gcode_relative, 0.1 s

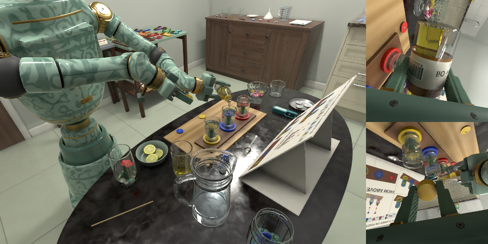R 619 72 954, 47 57 -67, -77 64 0, 29. L 670 326 872, 72 62 -33, 22 24 94, 51. Base. Camera 931 -473 1300, -42 70 -58, 87 49 -5

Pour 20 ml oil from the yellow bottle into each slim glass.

T1 G91 G1 X0.0 Y0.0 Z0.0 A0.0 B0.0 C0.0 S0.0
T2 G91 G1 X0.0 Y0.0 Z0.0 A0.2 B0.0 C0.0 S45.5
